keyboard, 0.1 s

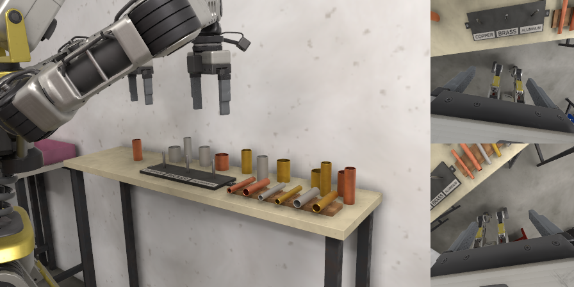R -16 116 878, 0 100 0, 51 0 -86, 110. L -223 123 1159, 0 100 0, 51 0 -86, 110. Base. Camera 393, -1 22 97, 100 4 0

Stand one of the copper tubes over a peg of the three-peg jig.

R> w1 B 11 0 2.3
